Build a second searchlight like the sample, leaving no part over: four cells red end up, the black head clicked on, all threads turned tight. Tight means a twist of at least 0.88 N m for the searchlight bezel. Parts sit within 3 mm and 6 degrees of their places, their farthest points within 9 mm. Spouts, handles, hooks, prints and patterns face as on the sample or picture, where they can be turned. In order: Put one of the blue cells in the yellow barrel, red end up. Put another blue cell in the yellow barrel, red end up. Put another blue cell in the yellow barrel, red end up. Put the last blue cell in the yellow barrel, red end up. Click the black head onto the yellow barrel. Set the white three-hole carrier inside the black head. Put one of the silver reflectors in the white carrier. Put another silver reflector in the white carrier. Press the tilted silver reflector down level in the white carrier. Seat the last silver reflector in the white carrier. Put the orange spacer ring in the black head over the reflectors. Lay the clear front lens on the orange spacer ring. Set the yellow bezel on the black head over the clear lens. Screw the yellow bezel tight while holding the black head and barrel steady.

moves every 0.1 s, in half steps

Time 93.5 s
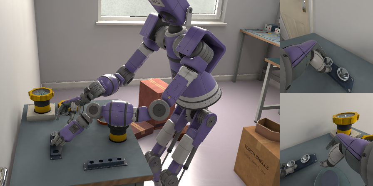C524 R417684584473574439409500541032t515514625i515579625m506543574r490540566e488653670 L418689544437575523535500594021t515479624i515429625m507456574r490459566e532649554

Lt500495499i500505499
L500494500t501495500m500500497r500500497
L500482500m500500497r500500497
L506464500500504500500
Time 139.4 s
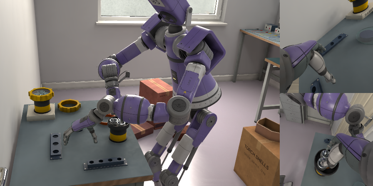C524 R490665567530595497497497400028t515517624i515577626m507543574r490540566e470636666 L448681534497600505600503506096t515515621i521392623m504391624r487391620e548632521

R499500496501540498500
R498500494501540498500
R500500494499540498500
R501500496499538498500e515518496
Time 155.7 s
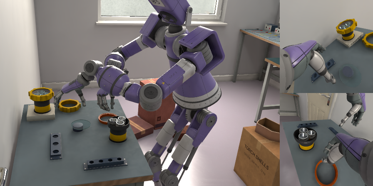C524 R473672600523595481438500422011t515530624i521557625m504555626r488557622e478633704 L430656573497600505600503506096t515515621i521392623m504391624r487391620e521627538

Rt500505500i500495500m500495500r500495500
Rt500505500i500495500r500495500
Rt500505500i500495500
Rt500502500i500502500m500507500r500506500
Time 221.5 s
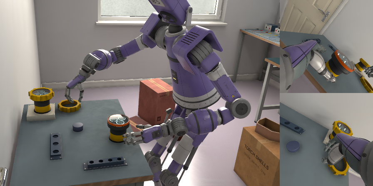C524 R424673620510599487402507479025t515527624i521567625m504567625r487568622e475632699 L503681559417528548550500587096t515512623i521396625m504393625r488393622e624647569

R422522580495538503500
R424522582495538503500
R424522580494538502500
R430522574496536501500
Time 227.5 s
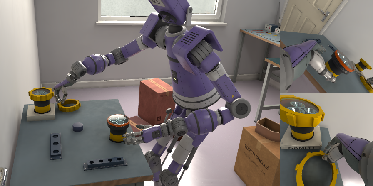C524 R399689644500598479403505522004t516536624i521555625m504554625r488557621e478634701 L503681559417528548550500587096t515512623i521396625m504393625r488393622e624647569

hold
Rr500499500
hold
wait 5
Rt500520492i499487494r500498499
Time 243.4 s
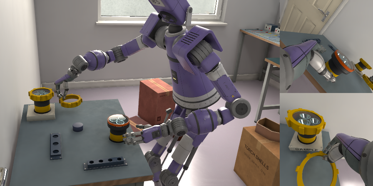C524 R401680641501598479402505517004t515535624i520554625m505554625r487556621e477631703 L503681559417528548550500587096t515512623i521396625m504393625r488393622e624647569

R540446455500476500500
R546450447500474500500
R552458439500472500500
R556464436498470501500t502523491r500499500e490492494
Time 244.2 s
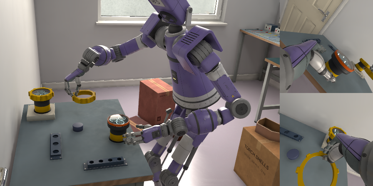C524 R425663615508598481403504476004t515535624i523553625m505554625r487557621e474629700 L503681559417528548550500587096t515512623i521396625m504393625r488393622e624647569

R559484433500470500500i497486494m500492496r501497499
R557484434500472500500
R561486431498472499500t502526489i498486493
R559490433498472499500i500484492e488506462
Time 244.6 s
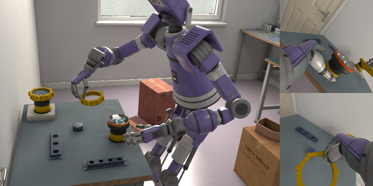C524 R436660603512598482409504459004t515536624i520555625m505554625r488556621e472632693 L503681559417528548549500587096t515512623i521396625m504393625r488393622e624647569

R561492433500472500500e487504458
R559490433500472500500
R559492431500472500500
R559496431498472501500i496486494
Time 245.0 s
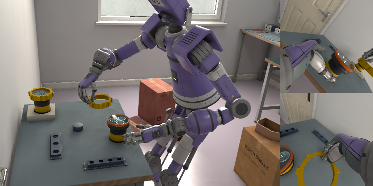C524 R451658587515598486421503439004t516535624i524553625m505554625r488557621e470633683 L503681559417528548549500587096t515512623i521396625m504393625r488393622e624647569

R559496433498472501500
R559496433500472500500
R562498430500472500500i499484493
R561500431500472500500
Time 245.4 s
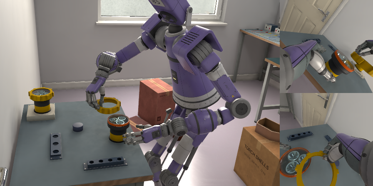C524 R464658573518598489435503424004t516535624i523554625m505554625r488556621e469635670 L503681559417528548549500587096t515512623i521396625m504393625r488393622e624647569

R561502431500472500500
R560502435498472501500e501498442
R553502441498474501500
R546502447498478501500
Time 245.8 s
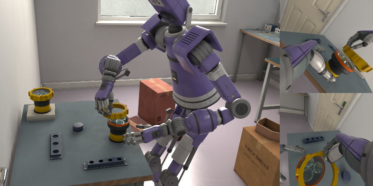C524 R475658561519598492450502413004t516535624i525553625m505554625r488557622e470635658 L503681559417528548549500587096t515512623i521396625m504393625r488393622e624647569

R532502463499486498500
R521502478499490498500
R508500490
R503500497
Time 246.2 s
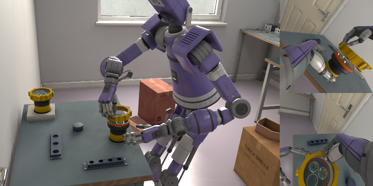C524 R480659555520598493457502410004t516535624i525553625m505554625r488557622e471635652 L503681559417528548549500587096t515512623i521396625m504393625r488393622e624647569

R500500500
hold
hold
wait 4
Rt502526489i495485493m500491495r501495498
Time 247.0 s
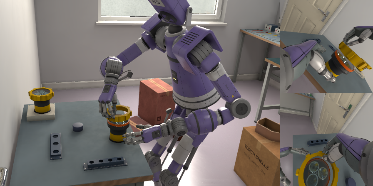C524 R480659555520598493457502410004t516535624i525553625m505554625r488557622e471635652 L503681559417528548550500587096t515512623i521396625m504393625r488393622e624647569

hold
hold
Rr500498499
hold
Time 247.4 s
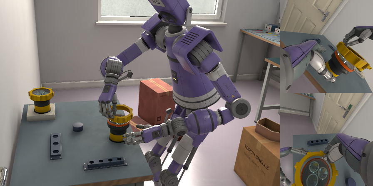C524 R480659555520598493457502410003t516535624i519554625m504553624r488554620e471635652 L503681559417528548550500587096t515512623i521396625m504393625r488393622e624647569

hold
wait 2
Rt501526489m500494497r500500501
hold
hold
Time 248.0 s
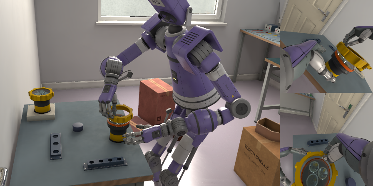C524 R480659555520598493457502410003t516535624i519554625m504553624r488555621e471635652 L503681559417528548550500587096t515512623i521396625m504393625r488393622e624647569

Ri501483492r500498499
hold
hold
hold
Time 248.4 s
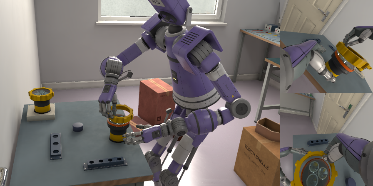C524 R480659555520598493457502410003t516535624i517555625m504552624r488554620e471635652 L503681559417528548550500587096t515512623i521396625m504393625r488393622e624647569

Rt500526489
hold
hold
hold
hold
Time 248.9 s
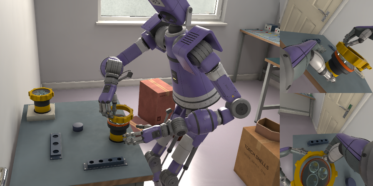C524 R480659555520598493457502410003t516535624i517555625m504552624r488554620e471635652 L503681559417528548550500587096t515512623i521396625m504393625r488393622e624647569

Rt499526489i503482492r500500501
hold
hold
Rt499522491i503483493m500496498r500498499
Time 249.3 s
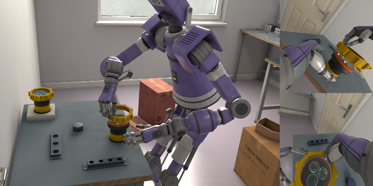C524 R480659555520598493457502410003t515535624i516555625m504553624r488554622e471635652 L503681559417528548550500587096t515512623i521396625m504393625r488393622e624647569

hold
hold
hold
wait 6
Rt498522492i503482492m501496499
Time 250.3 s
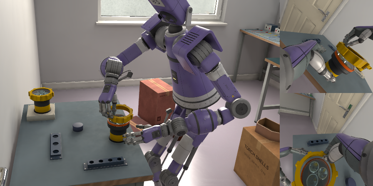C524 R480659555520598493457502410004t514535624i516555625m503553624r488554621e471635652 L503681559417528548550500587096t515512623i521396625m504393625r488393622e624647569

hold
Rt498520492i504484493m501497499r500499500
Rt498519493i504487494m500498499r500499500
Ri502488495
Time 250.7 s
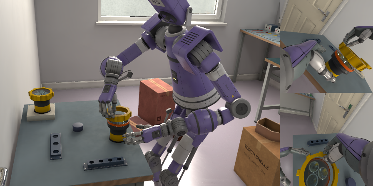C524 R480659555520598493457502410004t512533624i522551624m504554625r487557623e471635652 L503681559417528548550500587096t515512623i521396625m504393625r488393622e624647569

Rt499520493i499494498r500495498
hold
Rt501521493i499493497m501496498
hold
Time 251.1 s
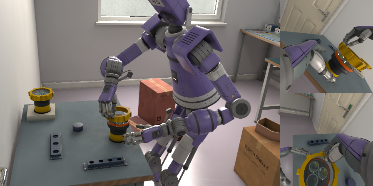C524 R480659555520598493457502410005t512534624i522553625m504554625r486557622e471635652 L503681559417528548550500587096t515512623i521396625m504393625r488393622e624647569

hold
Rt501521492i499490496m500495498
Rr501494498
Rm500494497
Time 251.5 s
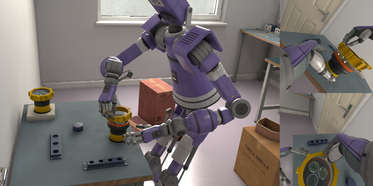C524 R480659555520598493457502410004t513535624i521554625m504554625r486556622e471635652 L503681559417528548550500587096t515512623i521396625m504393625r488393622e624647569

Rt501522491i499489495
Rt501523491
Ri499488495
Rt501524490r502494497
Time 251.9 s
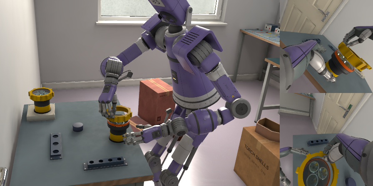C524 R480659555520598493457502410004t514534624i522553625m504554625r486556622e471635652 L503681559417528548550500587096t515512623i521396625m504393625r488393622e624647569

hold
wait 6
Rt501525490
Ri498487494
Rt502526489
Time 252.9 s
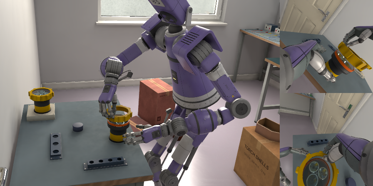C524 R480659555520598493457502410004t514535624i522553625m504554625r487556622e471635652 L503681559417528548550500587096t515512623i521396625m504393625r488393622e624647569

hold
hold
hold
hold
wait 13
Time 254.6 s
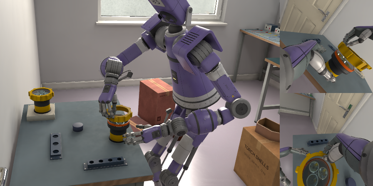C524 R480659555520598493457502410004t515535624i523553625m504554625r488555622e471635652 L503681559417528548550500587096t515512623i521396625m504393625r488393622e624647569

hold
hold
hold
hold
hold
Rt502526489i498486494r501493497
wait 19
Rr501493496
hold
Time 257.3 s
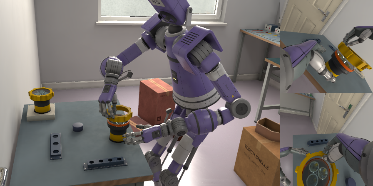C524 R480659555520598493457502410004t516535624i523553625m504554625r488555621e471635652 L503681559417528548550500587096t515512623i521396625m504393625r488393622e624647569

hold
R501500502499500502500
R503502505493500504500
R504504509487500505500
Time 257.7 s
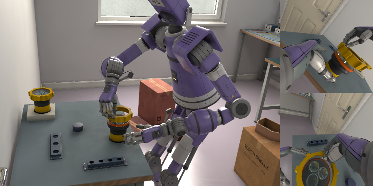C524 R480659556518598489457498410004t516535624i523553625m504553625r488555621e471636653 L503681559417528548550500587096t515512623i521396625m504393625r488393622e624647569

R505504511485500506500i497485493r501495497
R503506510489500505500t500525490i497486493m501496498
R501510504493500504500t499518493i497489495m501498499r500496498
R500510500r500497498
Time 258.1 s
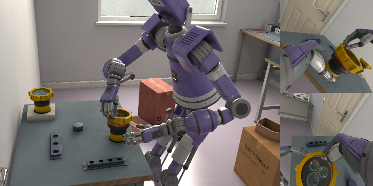C524 R480661557515597482457490410004t516535624i521554625m505554625r488554620e473639659 L503681559417528548550500587096t515512623i521396625m504393625r488393622e625647569

R499506496t499519493
R498504494m500497499
R499504496t500520493
R499506498r501498499
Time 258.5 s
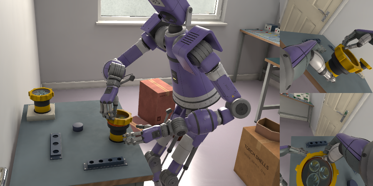C524 R480661556515597482457490410004t515535624i520554625m505554625r488554620e473640659 L503681559417528548550500587096t515512623i521396625m504393625r488393622e624647569

R498508501502500499500t500521492i500488495
R499512498507500496500t500522492i500487495
R499512496511500493500m500496499r500498499
R499512496511500495500t500523491m500496498
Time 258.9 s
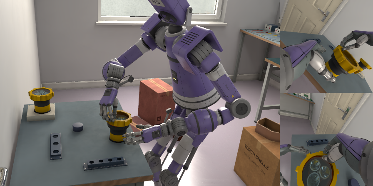C524 R480664556517597486457495410004t515535624i522554625m505554625r488556620e473639657 L503681559417528548550500587096t515512623i521396625m504393625r488393622e624647569

R498508499509500496500i498486494m500495498
R499504498t501523491
hold
Rt501524490i499485493
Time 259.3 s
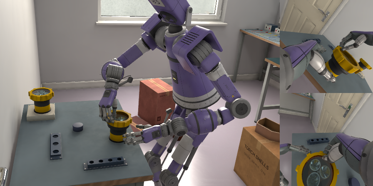C524 R480665556519598490457499410004t515535624i520554625m504554625r488556620e473639655 L503681559417528548549500587096t515512623i521396625m504393625r488393622e624647569

Rt501525490
hold
Rt502525489i501484493m500494497
hold
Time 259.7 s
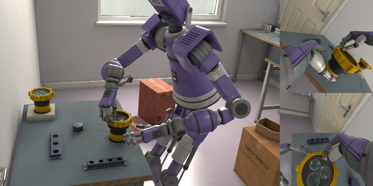C524 R480665556519598490457499410004t515535624i521554625m504554625r488556620e473639655 L503681559417528548550500587096t515512623i521396625m504393625r488393622e624647569

hold
hold
hold
hold
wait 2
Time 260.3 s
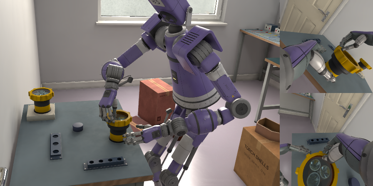C524 R480665556519598490457499410004t515535624i523553625m504554625r488556620e473639655 L503681559417528548550500587096t515512623i521396625m504393625r488393622e624647569

hold
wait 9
Rt501526489i496484492
hold
hold
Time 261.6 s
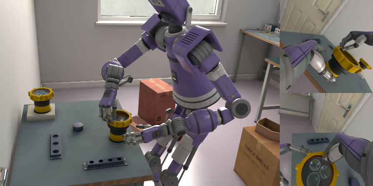C524 R480665556519598490457499410004t514535624i517554625m504553625r488555620e473639655 L503681559417528548550500587096t515512623i521396625m504393625r488393622e624647569

Rt503526490i503485494m501494497r500499500
R500502500
R500504500
R500506500i499483492r501498499
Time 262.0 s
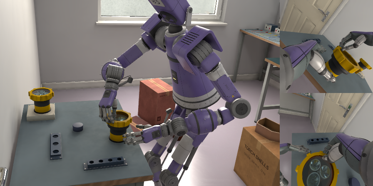C524 R480665556519598490457499410004t515535624i521554625m505554625r487556620e473639655 L503681559417528548550500587096t515512623i521396625m504393625r488393622e624647569

R500508500
R500508500
R500506500
R500504500
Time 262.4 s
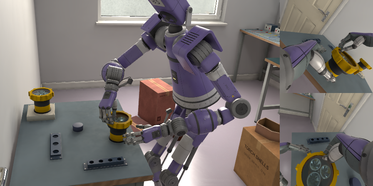C524 R480667556519598490457499410004t514535624i517554625m505553625r488556620e474639655 L503681559417528548550500587096t515512623i521396625m504393625r488393622e624647569

hold
hold
Ri502484493r500499500
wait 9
Rt502526489i502483492
hold
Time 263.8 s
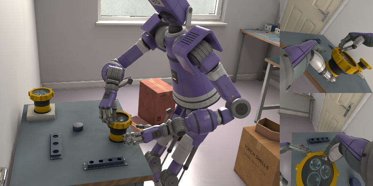C524 R480667556519598490457499410004t514535624i516554625m504553625r488556620e474639655 L503681559417528548550500587096t515512623i521396625m504393625r488393622e624647569

hold
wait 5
Ri503482492r499500500
hold
hold
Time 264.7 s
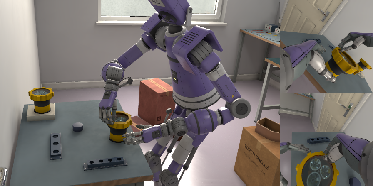C524 R480667556519598490457499410004t514535624i518554625m505554625r487557620e474639655 L503681559417528548550500587096t515512623i521396625m504393625r488393622e624647569

hold
hold
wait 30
Rr500500501
hold
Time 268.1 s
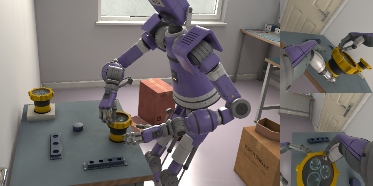C524 R480667556519598490457499410004t514535624i518554625m505554625r487557621e474639655 L503681559417528548550500587096t515512623i521396625m504393625r488393622e624647569

hold
Rr500498499
hold
hold
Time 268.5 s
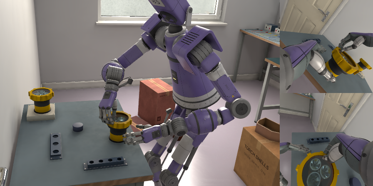C524 R480667556519598490457499410004t514535624i518554625m505554625r487557621e474639655 L503681559417528548550500587096t515512623i521396625m504393625r488393622e624647569

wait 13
Rt504526489
hold
hold
hold
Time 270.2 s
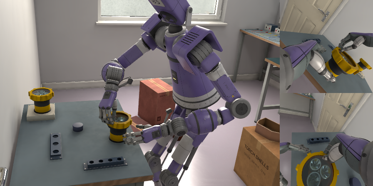C524 R480667556519598490457499410004t514535624i518554625m505554625r487556621e474639655 L503681559417528548550500587096t515512623i521396625m504393625r488393622e624647569

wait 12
Rt502514495i501491496m500497498r500499500
Rt501500500i500499500m500499500r500499500
Rt500499500i500501500m500501500r500501500
Rt500498500i499501500m500502500r500502500
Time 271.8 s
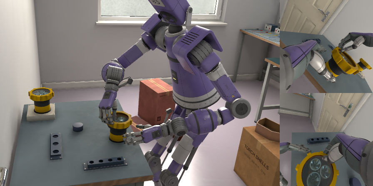C524 R480667556519598490457499410007t514533624i518556625m504555625r487557621e474639655 L503681559417528548550500587096t515512623i521396625m504393625r488393622e624647569

Rt500498500i500502500m500503500r500503500
Rt500498500i499503500m500503500r500504500
Rt500494500i501507500m500508500r500506500
Ri502506500
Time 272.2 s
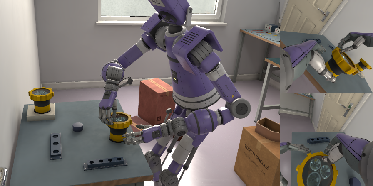C524 R480667556519598490457499410014t514531624i518561625m504560625r487562621e474639655 L503681559417528548550500587096t515512623i521396625m504393625r488393622e624647569

Rt501494500i501505500r501503500
Rt501495500i502502500
hold
hold
Rt500499501i501500500
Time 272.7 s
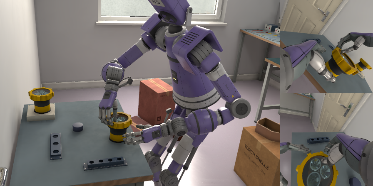C524 R480667556519598490457499410022t515527624i521564625m504564625r488564621e474639655 L503681559417528548550500587096t515512623i521396625m504393625r488393622e624647569

hold
Rt500500501
hold
R500498500t500501500
R500492500
R500482500t500501500
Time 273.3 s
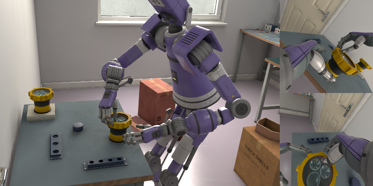C524 R480666556519598490457499410021t515527625i521564625m504564625r488564621e474639655 L503681559417528548550500587096t515512623i521396625m504393625r488393622e624647569

R500472500500496500500t500502500
R502472499501490502500
R502476501501482502500
R503484503501474502500t499495500i500506500m500506500r500507501
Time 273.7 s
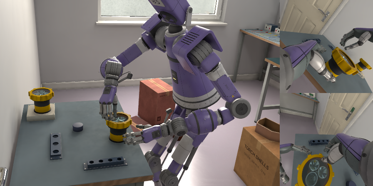C524 R480660556519598492465499406020t516529625i521564625m504564625r488564621e471636654 L503681559417528548550500587096t515512623i521396625m504393625r488393622e624647569

R502492506499468504500t499489500i500512500m500512500r500512501
R503498505500462506500t500484500i500516500m500516500r500516500e483478506 L497502503
R506500507499460504500t500482500i500518500m500518500r500517500 L491502504
R504500507499462504500t500481500i500518500m500518500r500518500 L482504509
